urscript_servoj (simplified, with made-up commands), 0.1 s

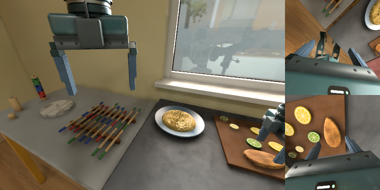R joints 28 120 -38 115 -68 74 -57, 287 -490 76, 0 1 -100, -88 47 1, 79. L joints 145 14 -103 85 -38 97 -112, 352 16 318, 0 0 -100, 0 -100 0, 110. Torso joints 251. Base. Camera 119 -19 409, 87 -18 -45, -21 -98 0
right: servoj([0.4852, 2.0912, -0.6560, 2.0130, -1.1786, 1.2905, -0.9870])
right: rq_move(72)
left: servoj([2.5276, 0.2464, -1.8059, 1.4879, -0.6581, 1.6957, -1.9557])
left: rq_move(0)
set_torso([0.251])
set_base([0.000, 0.000, 0.0000])

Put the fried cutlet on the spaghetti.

right: servoj([0.4785, 2.0781, -0.7031, 2.0277, -1.2112, 1.2408, -0.9801])
right: rq_move(79)
set_base([0.000, 0.000, -0.0001])
